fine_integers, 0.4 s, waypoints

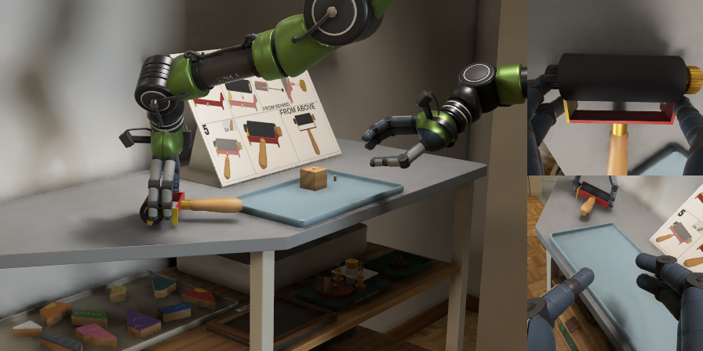R 419 26 117, 74 57 -36, 67 -59 45, 42, tips 0 -30 146, 12 29 147, -12 29 146. L 652 338 37, 2 1 -100, 59 -81 0, 109, tips 0 67 146, 12 -66 147, -12 -53 147. Base. Camera -484 1368 473, 64 -73 -25, -75 -66 1
41916,2587,11706,-21070,-13815,-17267,4178,0,-3003,14588,1152,2870,14664,-1152,2900,14613,65196,33847,3677,-29807,-9673,-372,10928,0,6679,14626,1151,-6638,14716,-1152,-5281,14715,0,0,0

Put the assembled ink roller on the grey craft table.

41900,2568,11718,-21066,-13810,-17272,4188,0,-2995,14593,1151,2932,14656,-1152,2911,14606,65156,33818,2681,-29748,-9733,-533,9482,0,4121,15008,1152,-4644,15015,-1152,-3035,14685,5,6,1
